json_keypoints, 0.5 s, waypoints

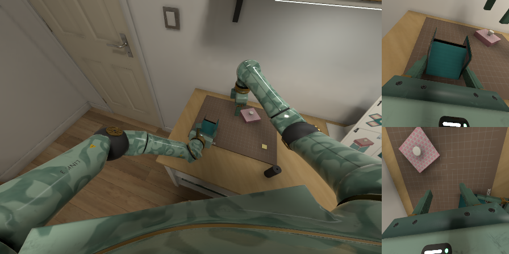R 534 -307 927, -1 -10 -99, -94 33 -2, 67. L 483 -150 837, 74 -52 -43, -57 -82 0, 82. Base. Camera 120 -10 1415, 56 -8 -83, -14 -99 0
{"right": {"points": [535.7, -295.5, 1046.8, 575.2, -321.8, 928.3, 493.2, -293.1, 926.5]}, "left": {"points": [393.6, -87.8, 888.0, 453.9, -191.3, 836.7, 511.8, -107.9, 836.9]}, "base": [0.0, 0.0, 0.000]}

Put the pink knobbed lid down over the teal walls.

{"right": {"points": [555.7, -393.8, 1021.3, 598.8, -421.1, 904.3, 511.9, -421.1, 904.6]}, "left": {"points": [393.6, -87.7, 887.8, 455.0, -189.8, 836.6, 510.7, -109.3, 836.7]}}
